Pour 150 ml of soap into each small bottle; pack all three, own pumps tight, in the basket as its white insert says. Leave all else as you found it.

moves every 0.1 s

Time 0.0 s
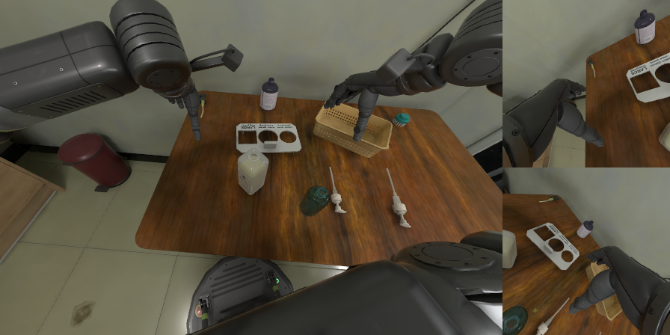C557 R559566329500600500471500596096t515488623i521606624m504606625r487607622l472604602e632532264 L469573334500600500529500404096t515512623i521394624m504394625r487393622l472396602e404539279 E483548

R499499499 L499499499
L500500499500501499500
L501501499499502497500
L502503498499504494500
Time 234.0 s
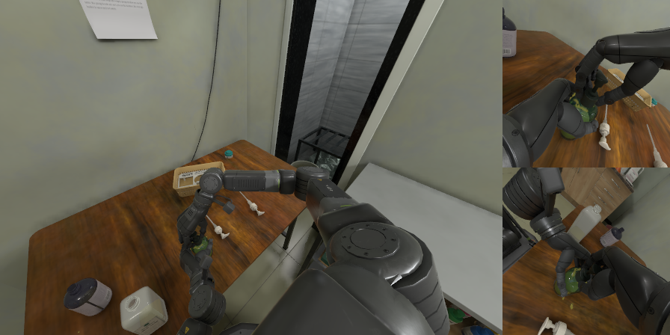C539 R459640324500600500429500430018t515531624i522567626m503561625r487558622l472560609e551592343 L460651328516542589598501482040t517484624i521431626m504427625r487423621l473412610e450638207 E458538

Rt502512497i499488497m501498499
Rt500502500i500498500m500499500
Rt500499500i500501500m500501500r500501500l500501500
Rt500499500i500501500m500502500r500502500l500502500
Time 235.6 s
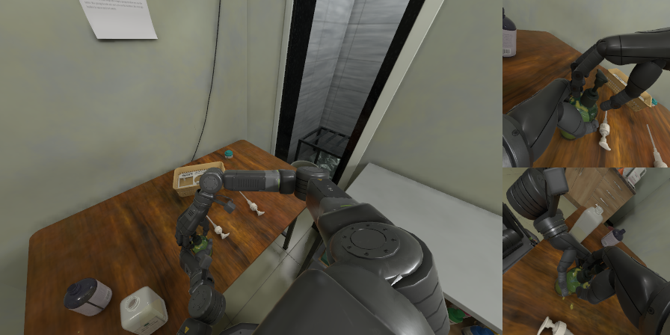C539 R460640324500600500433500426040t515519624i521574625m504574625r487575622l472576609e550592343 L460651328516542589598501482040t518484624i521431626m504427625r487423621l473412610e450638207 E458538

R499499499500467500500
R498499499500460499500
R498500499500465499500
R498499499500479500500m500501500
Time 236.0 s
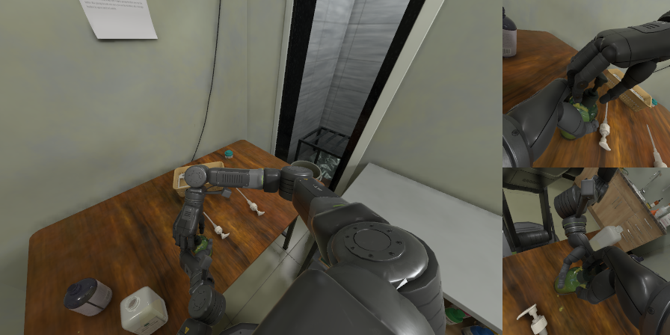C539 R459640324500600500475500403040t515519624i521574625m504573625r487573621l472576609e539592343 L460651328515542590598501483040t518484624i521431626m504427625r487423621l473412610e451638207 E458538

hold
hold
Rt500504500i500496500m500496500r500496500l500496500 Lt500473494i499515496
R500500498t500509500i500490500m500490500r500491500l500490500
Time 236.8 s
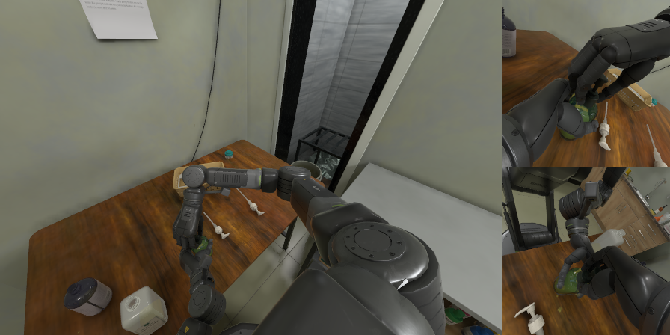C539 R459640324500600500477500403024t515528625i522568626m504566625r487563621l473565610e537592343 L460652328516542589598501482040t518484624i521431625m504427625r487423621l473412610e451638208 E458538

Rt504537483i499477492m501487495r500496500
Rt508551466i498466485m501481492
R500499499500507500500t508550466i498466484m501481491
R500499499500523500500i496464483m501479491r500497500l500497500e521499501
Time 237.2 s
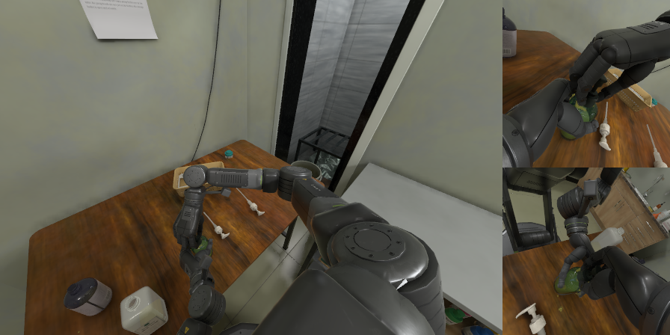C539 R459640324500600500475500403018t514533623i523567626m504565625r487560621l472562609e538592343 L460651328516542589598501482039t518484624i521431625m504427625r487423621l473412610e451638207 E458538

R500499499500537500500t509546470i496465484
R501499499500544500500t510543474i497469487m501479491
R500499499500539500500t513538479i496474489m501482493 Lt499473494
R499499500500523500500t515532485i496478492m501484494
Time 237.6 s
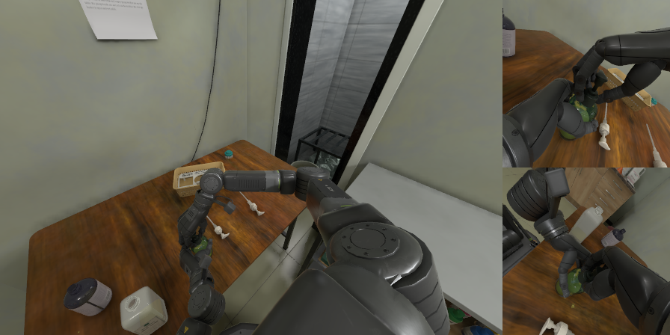C539 R460640323500600499427500432018t506533623i522564625m504567626r487557621l472559609e551592343 L460652328516542589598501482039t518483624i521430625m504427626r487423621l473412610e450638208 E458538

R498499501501507500500t517525490i498482494m501487495
R498499501501494500500t517519494i499487496m500488496
R498499501501489500500t516516495i499489496m500489496
R498499501500489500500t515516496i498489497m500488496
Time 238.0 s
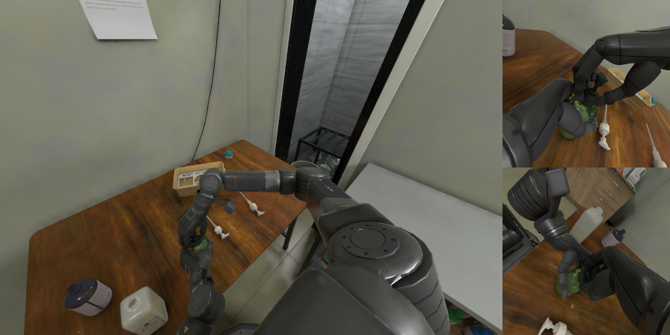C539 R459640323500600500432500427020t513530624i522564625m504565626r487557621l472559609e551592343 L460652328516542589598500482039t517483624i521430625m504427626r487423621l473412610e450638208 E458538

R499499501500492500500t512518494i498488496
Rt510526490i498484495m500488495
Rt509531487i498482494m501487495
Rt509535484i498479492m501486494
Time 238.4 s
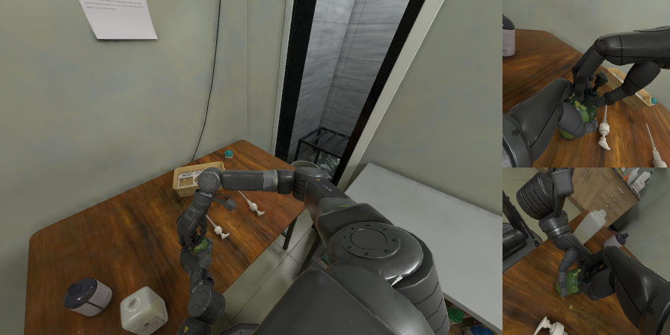C539 R460640323500600500436500423019t515530624i521564626m504565626r487557621l472559609e549592343 L460652328516542589598500482039t517483624i521430625m504427626r487423621l473412610e450638208 E458538

Rt509536483i499478491
Rt509535484m501485494
Rt509533485i499479492
Rt508530487i497481493m501486494
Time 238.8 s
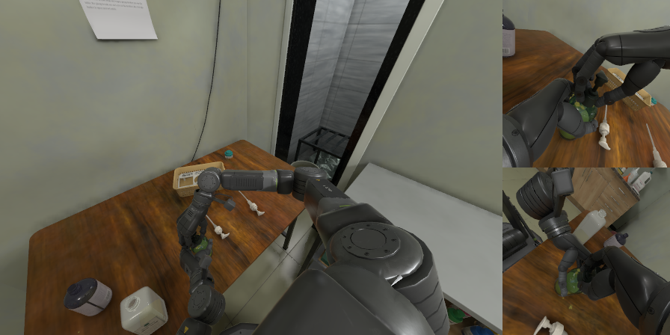C539 R459640324500600500436500423018t516531624i524564626m504565626r487557621l472559609e549592343 L460652328516542589598500482039t517483624i521431625m504427626r487423621l473412610e450638208 E458538

Rt508528488i496482493
Rt508526490i496483494m501487495
hold
Rt508525490i498484494
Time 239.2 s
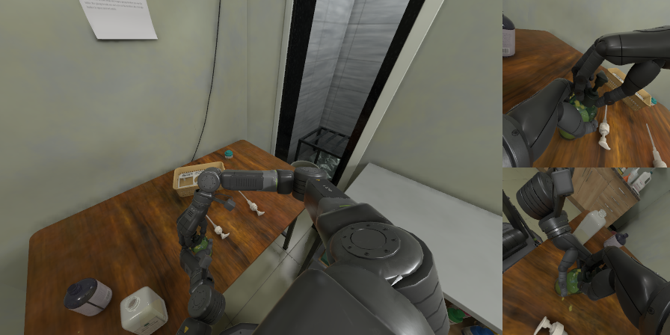C539 R459640323500600500436500423019t516530624i521564626m504565626r487557621l472559609e549592343 L460652328516542589598500482039t517483624i521430625m504427626r487423621l473412610e450638208 E458538

Rm500488495
hold
Rt508527489i499483494m500487494
Rt508528489i499482494
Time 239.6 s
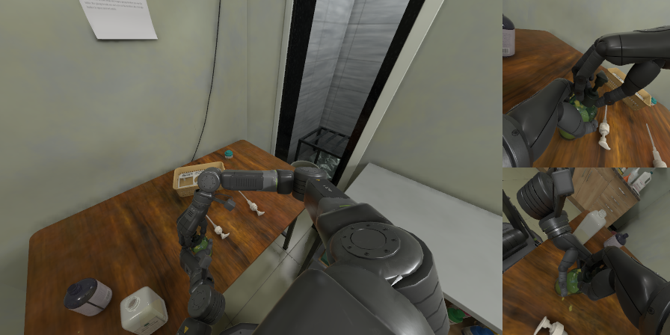C539 R460640323500600500436500423019t516530624i521565625m503564626r487557621l472559609e549592343 L460652328517542589598500482039t517483624i521430625m504427626r487423621l473412610e450638208 E458538

Rt508529488i499481494
hold
hold
Rt504517495i499489497m501492498
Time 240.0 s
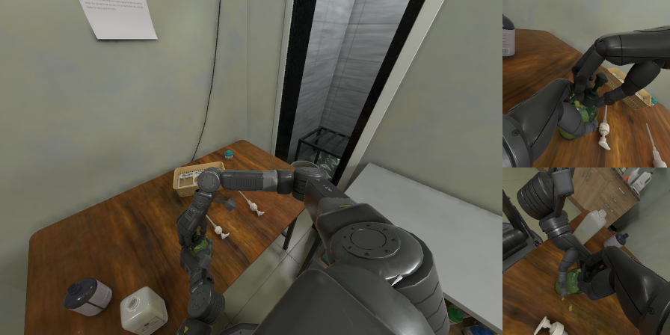C539 R460640323500600500436500423019t516530624i521565626m503564626r487557621l472559609e549592343 L460652328517542589598500482039t517483624i521430625m504427626r487423621l473412610e450638208 E458538

Rt500502500i500499500m500499500
Rt500499500i500501500m500501500r500501500l500501500
Rt501499500i500502500m500501500r500502500l500502500
Rt501498499i499502499m500502499r500503500l500503500
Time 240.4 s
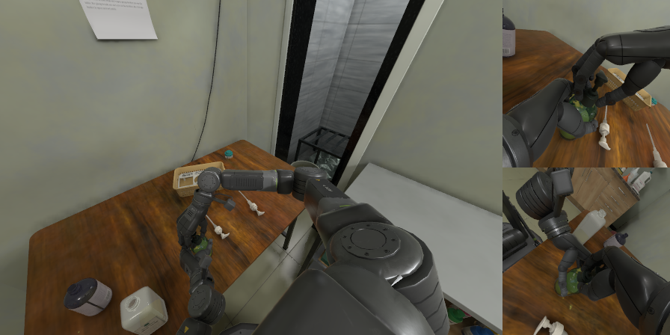C539 R459640324500600500436500423024t515528624i522568626m503567627r487558621l472560609e549592343 L460652328516542589598500482039t517483624i521431625m504427626r487423621l473412610e450638208 E458538

Ri499502499m500502499r500504500l500504500
Rt500493500i499506499m500507499r500512500l499511500
Rt500491501i500509500m501507500r500512500l499515500
Rt500493501i500507500r500512500l500511500
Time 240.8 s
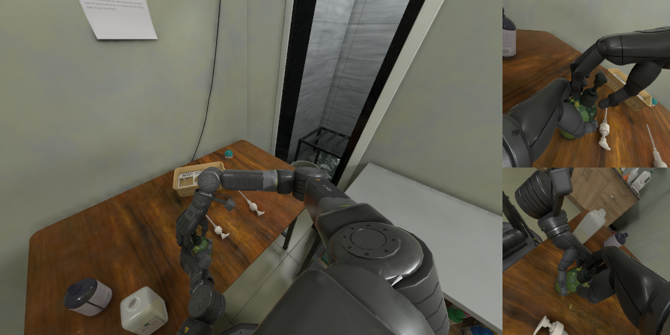C539 R459640324500600500436500424038t515521624i521575626m504574626r487570621l471573610e549592343 L460652328516542589598501482039t517483624i521431625m504427626r487423621l473412610e450638208 E458538

Ri500502500l501507500
Ri500498500
hold
R499500500
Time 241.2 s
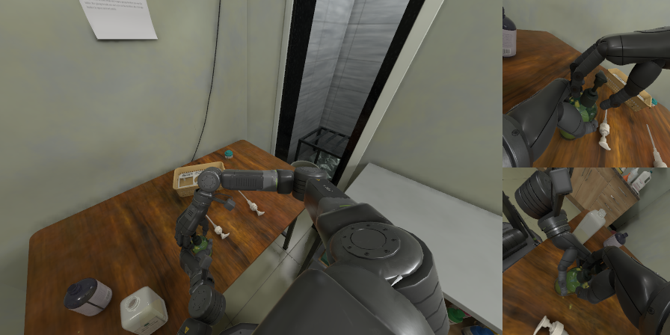C539 R459640324500600500436500424040t515519624i521575626m504574626r487575621l472577610e549592343 L460652328516542589598501482039t517483624i521431625m504427626r487423621l473412610e450638208 E458538

R498500501501500500500
R497500502501495500500
R498499501501486500500
R498499500500478499500
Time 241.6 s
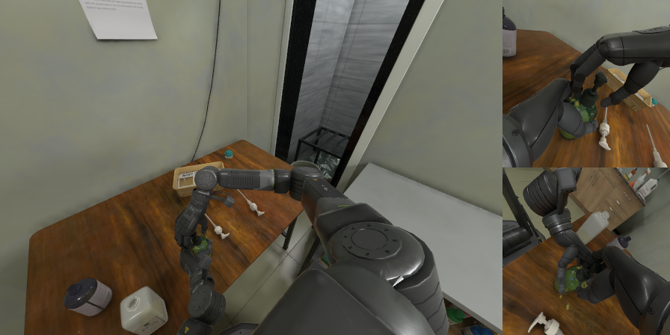C539 R459640325500600501445501416040t515519624i521574626m504574626r487575621l472577610e546592343 L460652328516542589598501482039t517483624i521431625m504427626r487423621l473412610e450638208 E458538

R499499499500474499500m500500499e477496502
R499500499500478500500
R499499499500488500500
Rm500501500
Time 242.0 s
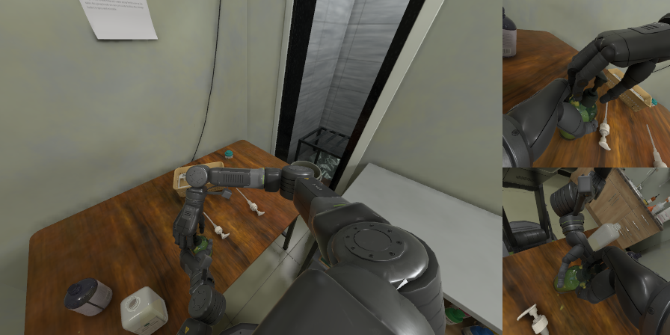C539 R459640325500600501467501405040t515519624i521574626m504574625r487574621l472577610e539592343 L460652328516542589598501483039t517483624i521431625m504427626r487423621l473412610e451638207 E458538

R500499499
Rt500505500i500494500m500496501r500496500l500497500
Rt500511500i500489500m500490501r500490500l500491500
Rt500512500i500487500m500489500r500489500l500490500
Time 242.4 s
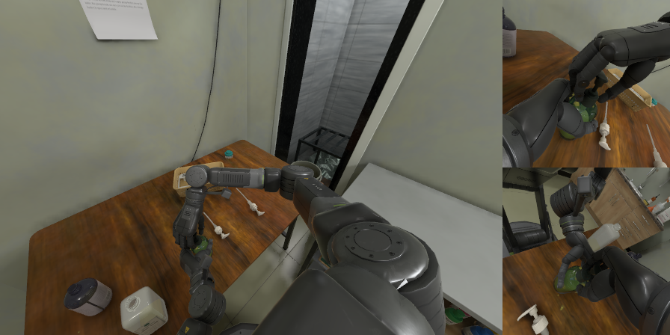C539 R459640324500600500467500406028t515526625i521570626m504567626r487568621l472571610e539591343 L460652328516542589598501482039t517483624i521431625m504427626r487423621l473412610e451638208 E458538

Rt500503499i500497499m500501499r500496500l501494499
Rt502517494i499489496m500500498
Rt504537481i499478491m500495496
Rt507548468i499469486m501487494
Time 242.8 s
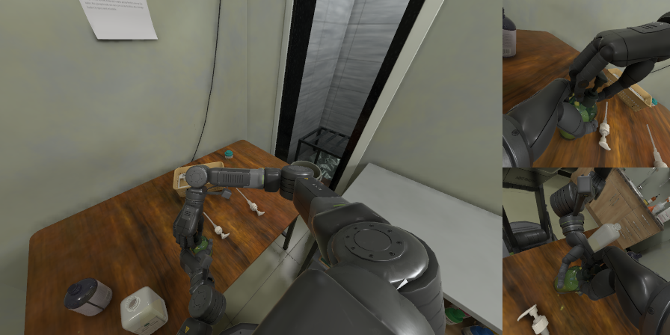C539 R459640325500600501467501406018t515534622i521570626m504566623r487566621l473568609e539592343 L460652328516542589598501483039t517483624i521431625m504427626r487423621l473412610e451638208 E458538

Rt507544471i499467485
R500499499500508500500t508544471i499461483m501485495r500496500l500496500
R500499499500526500500i498460482r500495500
R501499499501540500500m500484494
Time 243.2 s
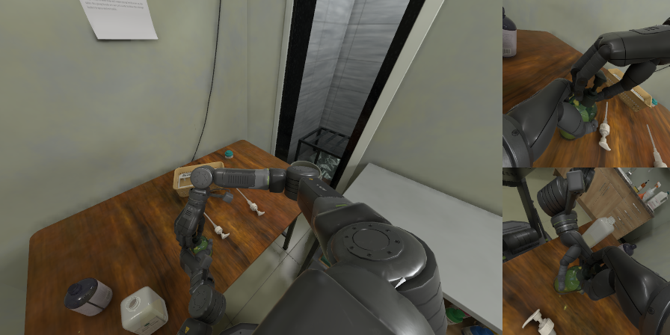C539 R459640325500600500454500411017t513536622i522570626m504566624r487563621l473565609e543592343 L460652328516542589598501483039t517483624i521431625m504427626r487423621l473412610e451638208 E458538

R501499499501547500500t509540475i498464485m500485494
R500499500500539500500t514544470i497463483m500483493
R499498500500523501500t517542473i496466484m501485494
R498498501501505500500t520539476i496469486m501486494
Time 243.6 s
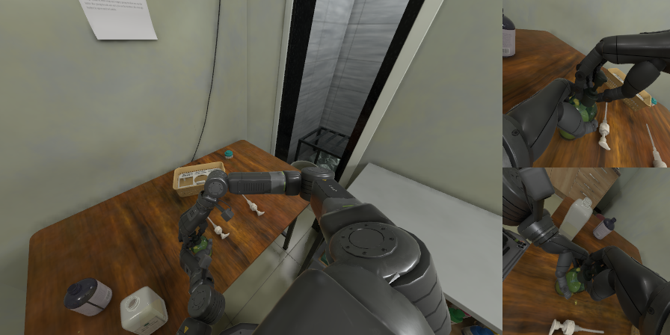C539 R459640324500600500416500445013t504537620i524566625m503565624r487561621l473564609e554592342 L460652328516542589598500482039t517483624i521431625m504427626r487423621l473412610e450638208 E458538

R497499502501494500500t521537479i496472488
R498499502501489500500t522535481i496474489m501487495
R498498502501489500500t523534481m502488495e493496503
R499499501501493500500t521534482m502490496
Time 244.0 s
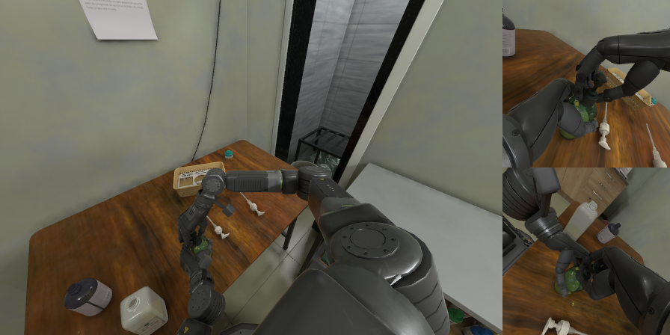C539 R459640325500600500424500435013t511536622i529567626m504562623r487561621l473564609e552592343 L460652328516542589598500482039t517483624i521431625m504427626r487423621l473412610e450638208 E458538

R499499500t518531484m501492497
Rt515528486m500495498
Rt515527487m500496499 Lt501473494i500513497
Rt515526488i490474490m500497499
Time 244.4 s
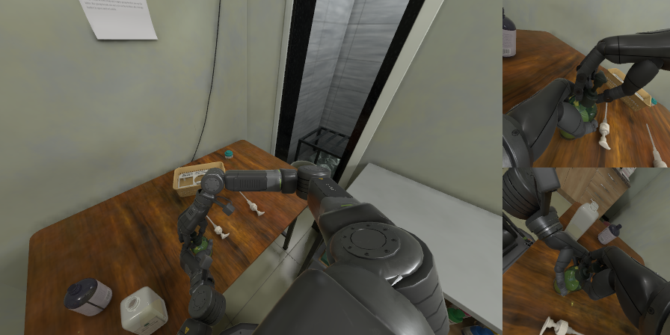C539 R459640325500600500425500434013t513536622i530567626m504560623r487561621l473564609e552591343 L460652328516542589598501482039t517483624i521431625m504427626r487423621l473412610e450638207 E458538

Rt516526488i490472489m500498499
Rt517525488i491473489
R499499499500500500500t517526487i494474490m501498499
hold
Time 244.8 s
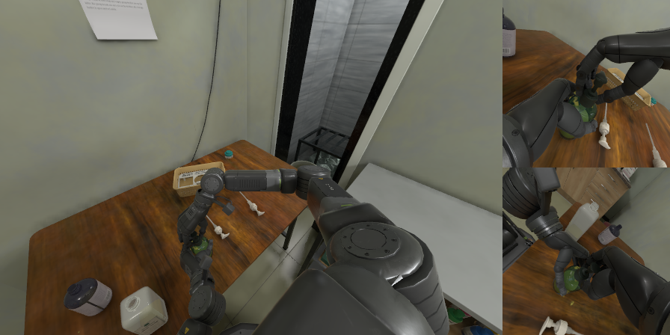C539 R459640325500600500426500433015t516535623i522569626m504559622r487561621l473564609e551591343 L460652328516542589598501482038t516483624i522431625m504427626r487423621l473412610e450638207 E458538

Rt514532483i498471488m501498499
Rt514534481i497469487m500496498
Rt513535480m500496498
Rt510535480i502467487m500494498r500497500l500496500 Lt503474494i499510498r500506499
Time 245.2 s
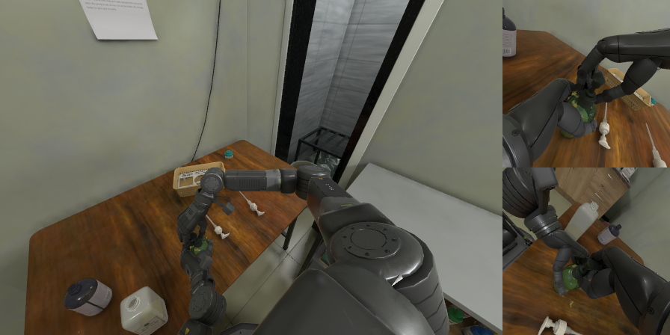C539 R458640325499600501426500433009t520538622i521569626m504555621r487561621l473564609e551591343 L461652328516542589598501482037t516482623i522434625m504427625r487422621l473412610e450638207 E458538

Rt508534481i499465486
Rt508533482m500497500r500497500
Rt502519490i502484494r500497500l500497500 Lt502477494i499513496m500508498r501503500
Rt495517492i501487496m500501502r500497500l500497500 Lt502478495r500503500
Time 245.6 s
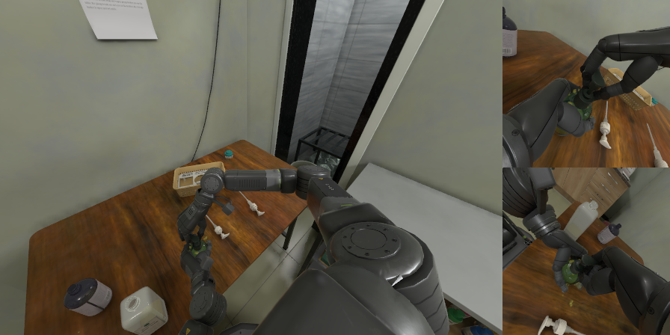C539 R458640325500600501425501434000t526548619i523555623m504552620r487557621l473559609e551591343 L461652327516542589598501482022t514475622i521439624m504436623r488423621l472410609e451638207 E458538

Rt493510496i499490497m500502502r500497500l500497500
Rt492503500i497492498m500503503r500497500l500497500 Lr500503500
Rt493499501i499495499r500497500
Rt494497502m500502502l500498500 Lr500504500
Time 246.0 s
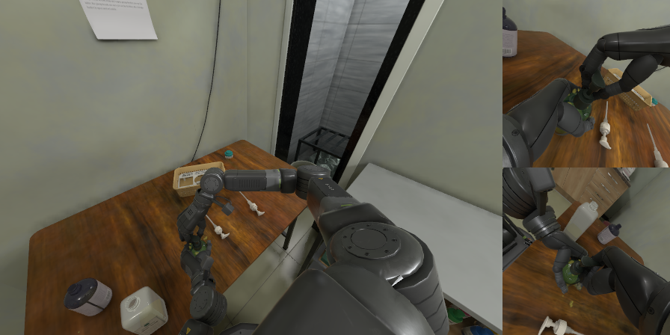C539 R458640325500600501425501434000t521546621i520556625m504555623r487553621l473555609e551591343 L461652328515542589598501483021t514475622i521440623m504437623r488424622l472410609e451638207 E458538

Rt494497501i501497499m500502501
Rt495488503i501505501m500506502r500508500l500506500
Ri501507501l499508500
Ri501508502l500508500
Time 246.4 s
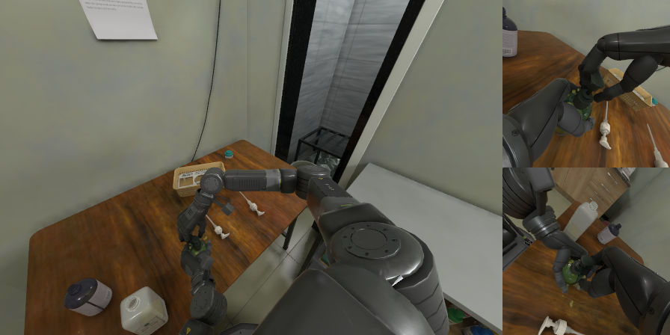C539 R458640325500600501425501434009t515535624i520558624m504560625r487560621l472561609e551591343 L461652328515542589599501483021t514475622i521440623m504437623r487424622l472410609e451638207 E458538

Ri501507502
Ri501507502
hold
hold
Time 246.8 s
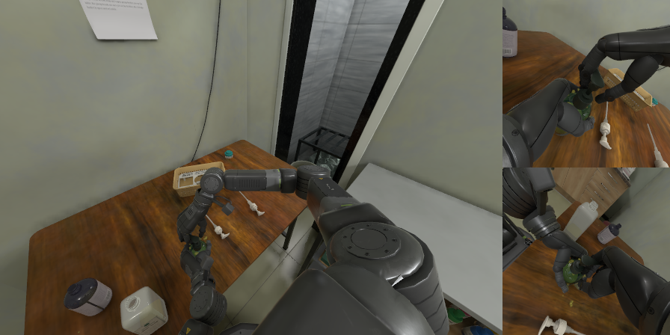C539 R459640325500600501425501434012t515533624i521559625m504561626r487561621l472564609e551591343 L461652328515542589598501483020t514474622i521441623m504438623r487425622l472410609e451638207 E458538

Ri502507502 Lt503478494i500510497m500503499r500504499
hold
hold
hold
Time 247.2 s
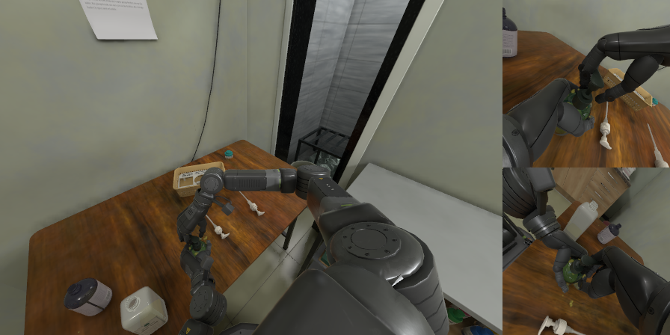C539 R458640325500600501425501434012t515533624i521560625m504561626r487561621l472564609e551591343 L461652328515543589598501483018t514474622i521442623m504439623r487425622l472409609e451638207 E458538

Ri501507502
hold
hold
hold
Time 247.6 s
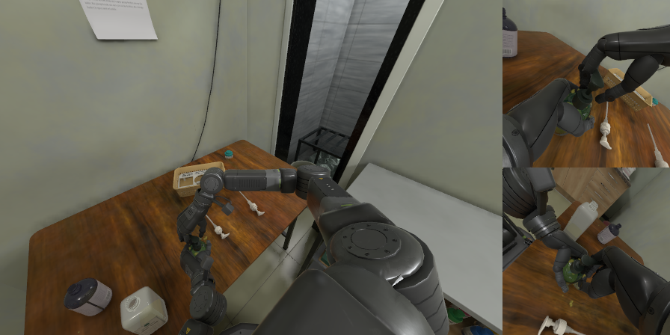C539 R458640325500600501425501434013t515533624i521561625m504561626r487561621l472564609e551591343 L461652328515543589598501483018t514474622i521442623m504439623r487425622l472409609e451638207 E458538

Ri501507502
hold
hold
hold
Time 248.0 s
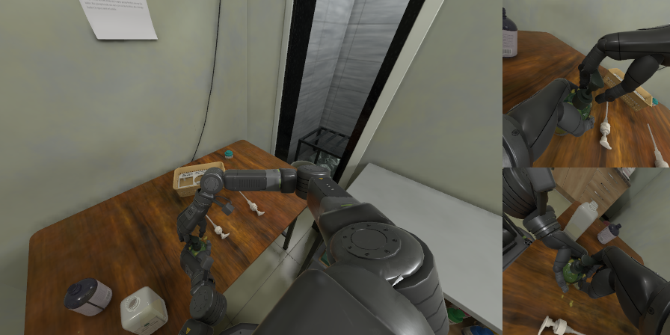C539 R458640325500600501425501434013t515533624i521562626m504561626r487561621l472564609e551591343 L460652328515543589598501483018t514474622i521442623m504439623r487425622l472409609e451638207 E458538

hold
Ri501505501
Rt500495501i501510501m500505500r500505500l500505500 Lt502488498i499504499m500501500r500502500l500501500
Rt500489500i502517500m500511500r500511500l500510500 Lt500499500i500501500m500501500r500501500l500501500
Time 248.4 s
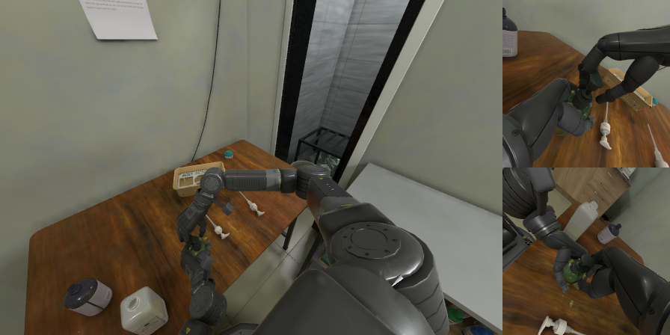C539 R459640325500600501425501434018t515531625i521565626m504563626r487564621l472566609e551591343 L460652328515543589599501483019t514475622i521442623m504439623r487425622l472409609e451638207 E458538

Rt500484500i502524499m500516500r500513500l500514500 Lt500501500i500499500m500499500r500499500l500499500
Rt500482500i502528498m500517500r500515500l500517500 Lt499500500i500498500m500498500r500498500l500498499
Rt500482500i501527496m500518500r500517500l500518500 Lt499499500i500498500m500497500r500497500l500496499
Rt500482500i499522497m500518500r500519500l500517498 Lt499500500i500498500m500496500r500497500l500496498
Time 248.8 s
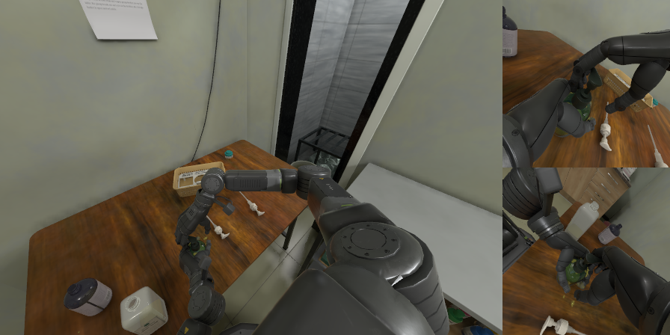C539 R459640325500600501425501434062t515510625i523590624m504583626r487584622l472589609e552591343 L459652328515542589599500483025t514478623i521439623m504437623r487423622l472409609e450638207 E458538

Rt500487500i499520497m500517499r500514500 Lt500508501i500486502m500487501r500492500l501492497
Ri499518497m500516499 Lt500517502i500476502m500481502r500488500l500487494
Ri499516497m500514499 Lt501526501i500468500m500478502r500484500l501489494
Rm500511499 Lt501522500i500467497m500479501r500484500l500492495
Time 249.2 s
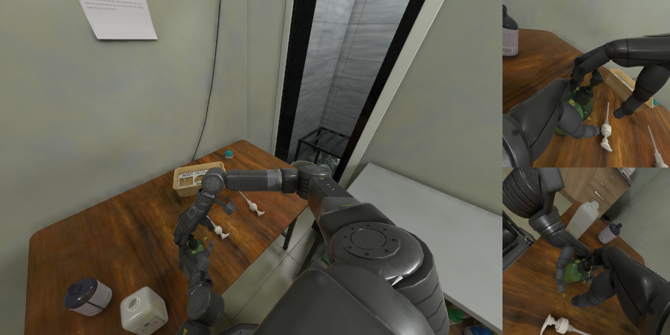C539 R460640325500600501425501434082t515499625i521597625m503595625r487594622l473594607e552591343 L459652327515542590599500483072t515498625i521408625m504415625r487408622l473398603e450638207 E458538

Lt501517499i500469494m500481500r500484500l500497498
Ri500511497m501507500 Lt500510499i500478493m500482500l500500501
Li501488494r500493499
Ri501510498m501505501 Li501499499l499500500
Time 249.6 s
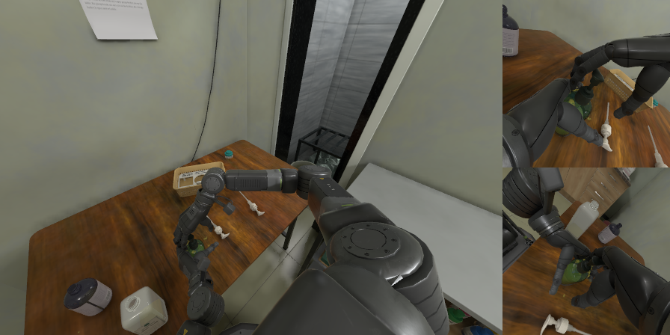C539 R460640325500600501425501434083t515499625i520597625m503597625r487594622l473594607e552591343 L459652327515541590599500483096t515512623i520382618m504395626r487394622l473398603e450638207 E458538

Ri501509498m502504501 Li501502501l499499499
Li502504502
Ri501508498m502504500 Li502505502
Li502505502
